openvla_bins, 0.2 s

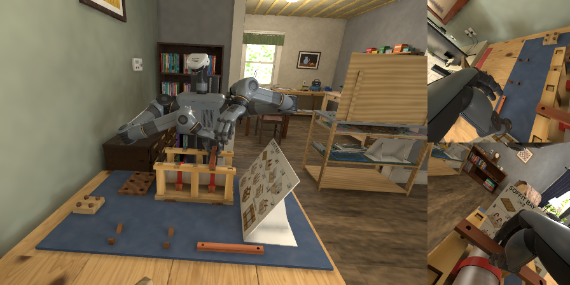R 1 46 1030, 16 93 34, 99 -14 -9, 18, tips 16 28 124, 25 62 125, 6 62 125, -14 61 121. L 45 -18 835, -5 94 34, 64 -23 73, 47, tips 17 -14 123, 26 -78 125, 6 -79 125, -15 -79 121. Base. Camera 1322, 5 -94 -34

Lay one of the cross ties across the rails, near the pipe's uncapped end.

129 132 128 125 127 125 8 128 128 128 128 128 128 128 128 128 128 128 128 128 128 128 128 128 128 126 128 128 128 128 128 128 128 128 128 128 128 128 128 128 128
